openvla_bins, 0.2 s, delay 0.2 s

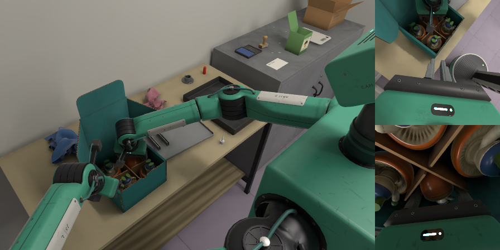R -214 141 1106, -5 57 82, -100 -7 -1, 82. L -223 178 815, 12 28 95, 96 23 -19, 14. Base. Camera 906, 4 -74 -68

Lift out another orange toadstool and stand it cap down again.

128 128 128 128 128 128 175 128 128 128 128 128 128 33 128 128 128
